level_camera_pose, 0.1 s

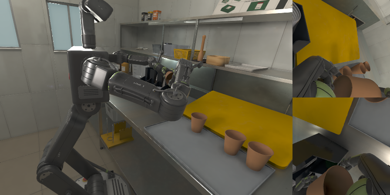R 183 224 940, -24 6 97, 25 97 0, 96, tips 15 -11 123, 25 106 124, 7 106 125, -9 40 65, -21 39 58. L 171 228 1037, 7 14 -99, -90 -41 -12, 37, tips 15 -12 124, 15 -83 126, 6 -43 71, -10 -40 63, -21 -39 57. Base. Camera 512, 2 36 93, 100 -6 0
R546556485476506597525597500096t500500500i500500500m500500500r500500500l500500500 L543557509507514401410459488037t500500500i500500500m500500500r500500500l500500500 B500500500

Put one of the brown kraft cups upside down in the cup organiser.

R546556480t500499500m500501500r500500501 L543556511507514401410459488034t500498500i500502500l501500501
